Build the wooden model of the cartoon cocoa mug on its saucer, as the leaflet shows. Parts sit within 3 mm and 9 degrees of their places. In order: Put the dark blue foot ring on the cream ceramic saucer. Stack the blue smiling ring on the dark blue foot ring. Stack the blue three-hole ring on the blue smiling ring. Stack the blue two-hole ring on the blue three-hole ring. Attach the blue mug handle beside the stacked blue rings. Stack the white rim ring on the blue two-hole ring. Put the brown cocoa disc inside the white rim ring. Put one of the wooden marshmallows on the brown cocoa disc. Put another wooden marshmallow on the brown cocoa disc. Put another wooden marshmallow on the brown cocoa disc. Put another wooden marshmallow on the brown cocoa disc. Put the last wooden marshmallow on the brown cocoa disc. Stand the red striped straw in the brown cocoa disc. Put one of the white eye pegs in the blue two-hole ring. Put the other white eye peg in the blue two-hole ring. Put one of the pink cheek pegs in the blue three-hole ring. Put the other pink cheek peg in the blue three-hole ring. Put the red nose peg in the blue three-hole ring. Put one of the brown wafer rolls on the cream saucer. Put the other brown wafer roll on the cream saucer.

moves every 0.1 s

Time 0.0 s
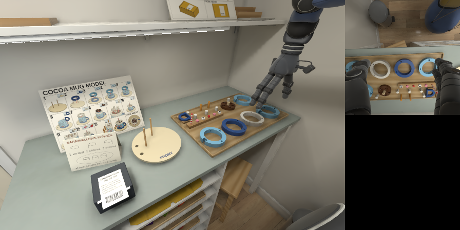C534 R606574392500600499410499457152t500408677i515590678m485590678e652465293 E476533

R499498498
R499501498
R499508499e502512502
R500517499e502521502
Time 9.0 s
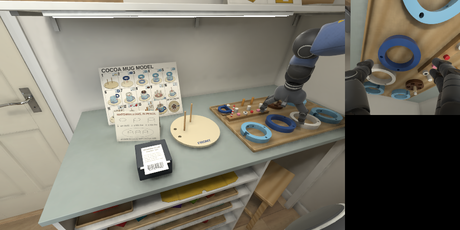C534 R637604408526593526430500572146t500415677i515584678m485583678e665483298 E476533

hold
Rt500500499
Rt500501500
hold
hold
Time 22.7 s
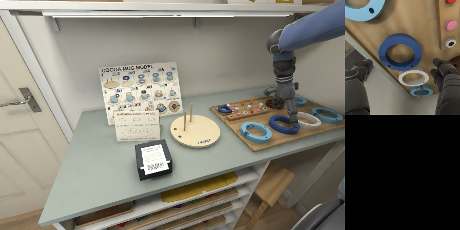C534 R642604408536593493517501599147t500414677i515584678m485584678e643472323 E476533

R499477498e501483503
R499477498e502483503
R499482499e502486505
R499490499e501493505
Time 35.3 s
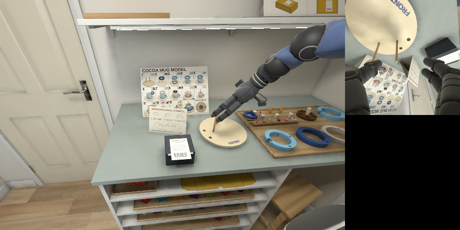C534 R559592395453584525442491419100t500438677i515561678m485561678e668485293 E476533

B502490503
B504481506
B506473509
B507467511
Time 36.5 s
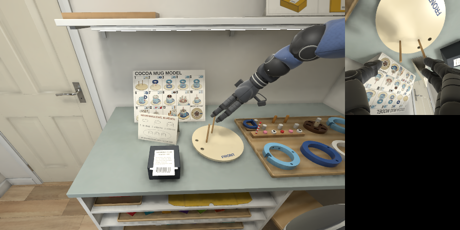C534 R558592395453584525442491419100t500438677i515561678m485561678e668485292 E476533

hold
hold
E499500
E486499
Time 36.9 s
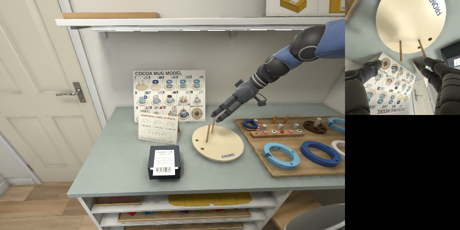C534 R558592395453584525442491419100t500438677i515561678m485561678e668485293 E475533

E458498
E425496
R499498498 E399495
E392495
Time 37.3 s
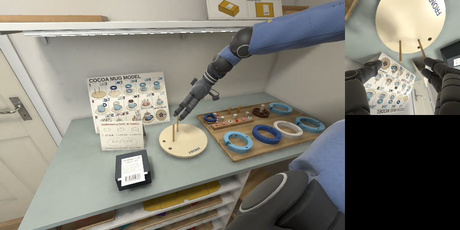C533 R515592403448585512464491407100t500438677i515561678m485561678e647485332 E461533

E403495
E433497
hold
hold
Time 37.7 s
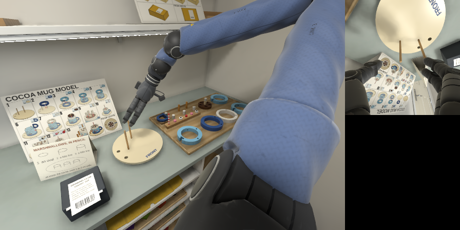C532 R456593396447584494498491400100t500438677i515561678m485561678e604486374 E441532

hold
hold
hold
hold
R509498502498503498500t500499500i500501500m500502500
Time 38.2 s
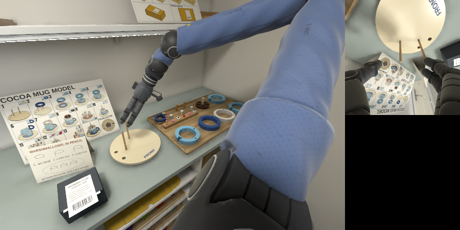C532 R455593396447585493499491400100t500438677i515561678m485561678e603486375 E440532

R520498506496506496500t500490500i500510500m500510500
R535498510494510494500t500485500i500518500m500518500
R546498514492513492500t500482500i500521500m500518500
R554500517491516490500m500514500e510483475
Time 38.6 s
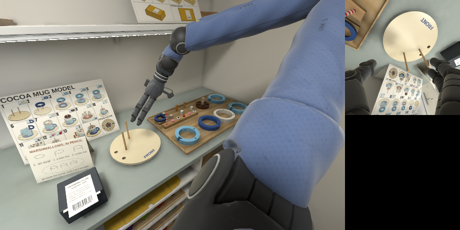C532 R468593401453588493484483403130t500424677i515577678m485576678e608483368 E440532

R557502519491518488500t500493500
R557503519491518488500t500495500
R558504520492519488500m500501500
R558506520493519487500
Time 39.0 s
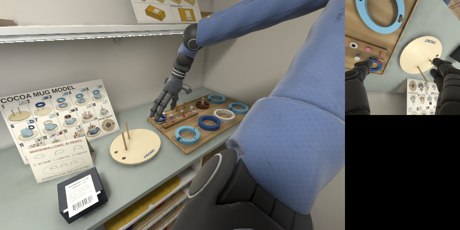C532 R496595411467594492452476416147t500414677i515584678m485584678e611476358 E440532

R559507520494519487500
R558508519494519487500e499497497
R558509520495520487500e501503502
R558512520496520487500e495499504
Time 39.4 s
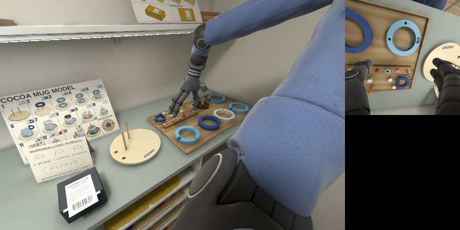C532 R521599421481598491426480436147t500414677i515584678m485584678e612473354 E440532

R556513519497519487500
R555516518498519487500
R554519518498519487500
R548524516499516489500
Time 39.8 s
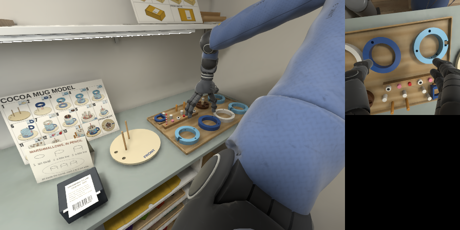C532 R545607430496599490409492460147t500414677i515584678m485584678e609472356 E440532

R539526513500513490500
R525524507500508493500
R512519503501504496500
R504510500
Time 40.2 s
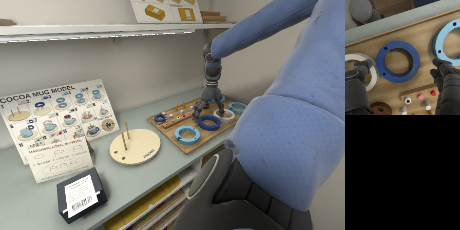C532 R554617433502599490405499470147t500414677i515584678m485584678e607475360 E440532

hold
R500498499
hold
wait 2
R500499499
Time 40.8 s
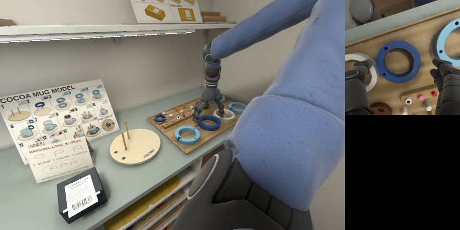C532 R554618433502600491405499469147t500414677i515584678m485584678e607475361 E440532

R499499499
hold
hold
hold
R507498501500501500500
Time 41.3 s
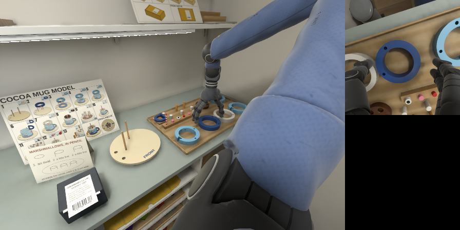C532 R554618433502600491405499469147t500414677i515584678m485584678e607475361 E440532

R513500503
R511506502500501500500
R505513500
R501513500500500500500
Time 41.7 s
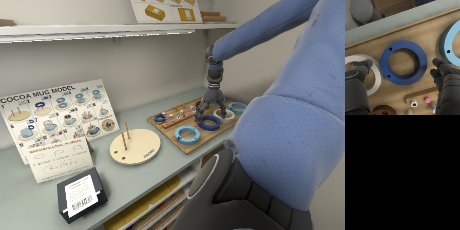C532 R558621435502599490404499471147t500414677i515584678m485584678e608477362 E440532

R500510499
R500507498
Rt500502500
Rt500503501
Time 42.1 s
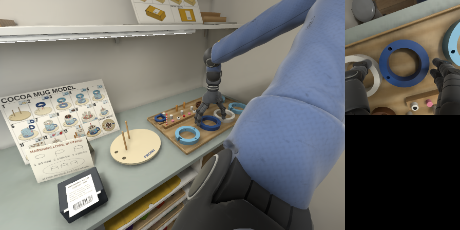C532 R558623435505600491404502471149t500412676i515584678m485584678e607478364 E440532

Rt500504501
hold
R500506498t500504501
R500508497
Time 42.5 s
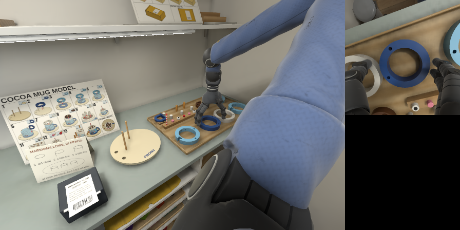C532 R558623435506599492404504471149t500412676i515584678m485584678e607477365 E440532

R501508497
Rt500506502
R501507498
Rt500506503
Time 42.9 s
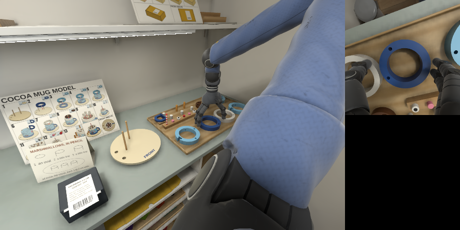C532 R558623435507599493404505471149t500412675i515584678m485584678e606477365 E440532

Rt500509502i500496500m500496500
Rt500515501i500488500m500489500
Ri500488500m500489500
Rt500515502i500488500m500502500
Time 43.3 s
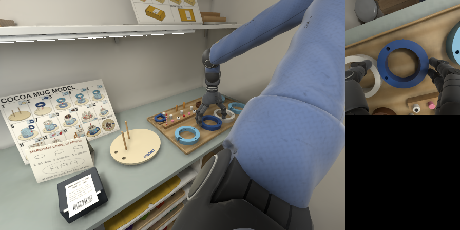C532 R559624436508599493404505471137t500414674i515573678m485574678e606477365 E440532

Rt500515503i500489500
Rt500516503i500501500
Rt500517503i500501500
Rt500519503
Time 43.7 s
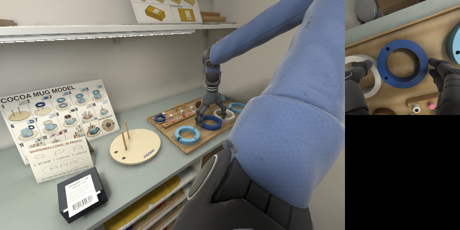C532 R559624435507599493405505471139t500415673i515573678m485582678e606477365 E440532

Rt500519503
hold
hold
Rm500501500
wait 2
Rt500513504i500493501m500495501
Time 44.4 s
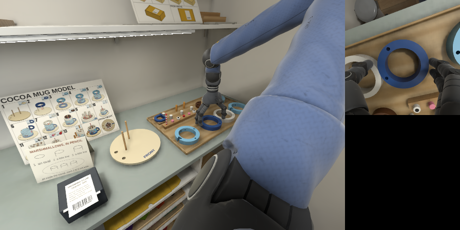C532 R559624435507599493404505471139t500417673i515574678m485583678e606477365 E440532

Rt500524506i500484502m500486503
Rt500536505i500475502m500477504
Rt500541504i500474501m500478503
Rt500540503i500475501m500482502
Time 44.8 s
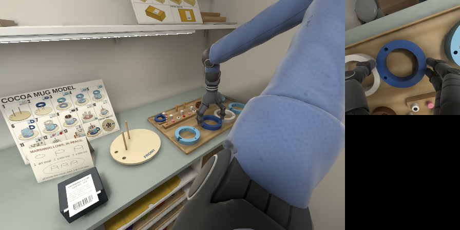C532 R559623435508599493405505471122t500424676i515567679m485569681e606477365 E440532

Rt500536501i500477500m500484501
Rt500533500i500477500m500484500
Rt500529499i500478499m500485499
R500506498t500530498i500476499m500483499
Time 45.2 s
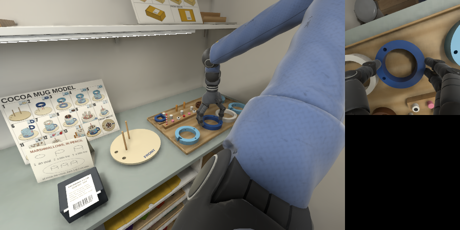C532 R559623436507599492404505471106t500435677i515563679m485565681e606477365 E440532

R500498498i500475498m500482499
R500489498i500475499
R500481498t500527499i500478499m500485500
R500476497t500522500i500483500m500490501
